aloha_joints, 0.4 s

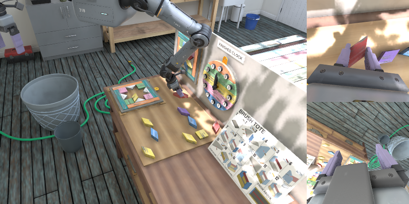R joints 129 11 -119 83 -75 41 158, 529 -76 635, 0 0 -100, 0 -100 0, 94. L joints -28 61 -79 100 8 -66 22, -169 420 94, -27 46 -85, 87 50 -1, 39. Torso joints 755. Base. Camera 1057 757 1034, -71 -31 -63, -41 91 1
[-0.492, 1.056, -1.380, 1.749, 0.147, -1.149, 0.387, 0.42, 2.255, 0.189, -2.083, 1.451, -1.305, 0.708, 2.752, 1.00, 0.755, 0.000, 0.000, 0.000]

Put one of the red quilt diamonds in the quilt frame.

[-0.106, 0.789, -1.874, 1.803, 0.393, -1.535, 0.204, 0.30, 2.256, 0.189, -2.082, 1.451, -1.306, 0.709, 2.751, 1.00, 0.754, 0.000, 0.000, 0.000]
